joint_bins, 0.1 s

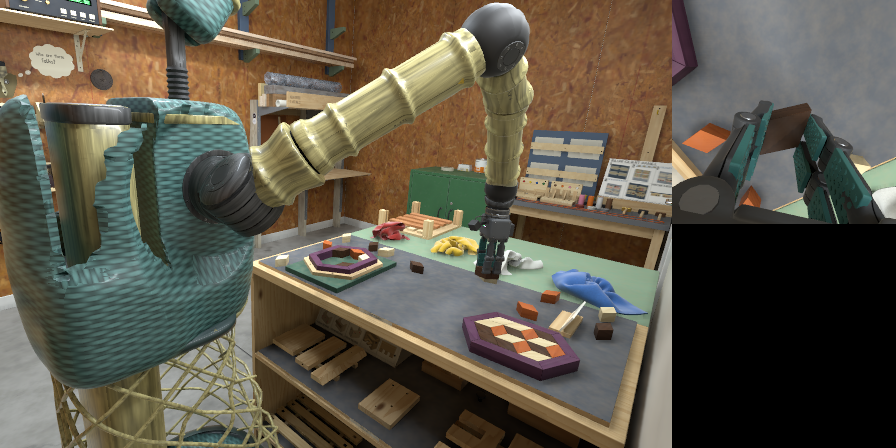R joints 138 36 9 98 -47 -48 61, 745 -445 118, 0 0 -100, 70 72 -1, 34. Torso joints 595. Base. Camera -304 -841 508, 69 68 -27, 71 -70 4

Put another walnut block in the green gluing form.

130 124 130 137 126 130 130 63 127 128 128 128
